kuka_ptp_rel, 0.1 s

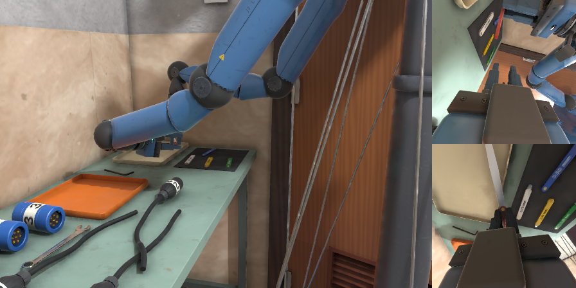R joints -5 22 80 6 -98 65, 575 -149 65, 4 10 -99, -85 -52 -9, 13. L joints -4 29 43 71 -102 -22, 502 -20 100, -35 -91 -24, -8 -22 97, 24. Torso joints 703. Base. Camera -20 928 357, 37 -90 -24, -92 -38 -1

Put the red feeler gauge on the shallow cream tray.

R: PTP_REL {A1 -0.23, A2 3.99, A3 -7.14, A4 -1.62, A5 2.43, A6 2.70}
R: GRIP(0.0)
L: PTP_REL {A1 0.09, A2 0.20, A3 -0.37, A4 -0.05, A5 -0.03, A6 -0.18}
